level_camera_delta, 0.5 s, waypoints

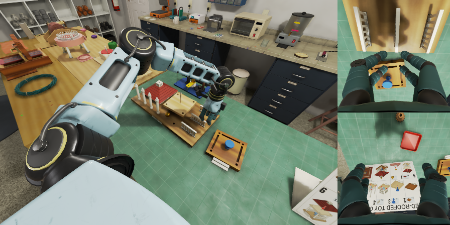R 492 272 -94, 0 100 0, -73 0 68, 112, tips 19 -66 131, 19 66 131, -19 66 131, -19 -66 131. L 191 482 402, 0 100 -1, 67 0 74, 26, tips 18 21 131, 19 -21 131, -19 -21 131, -19 21 131. Base. Camera 591, 0 74 67, 100 0 0

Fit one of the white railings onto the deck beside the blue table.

R499500501500500500500t500500500i500500500m500500500r500500500 L464514542500502500499t500500500i500500500m500500500r500500500 B500500500
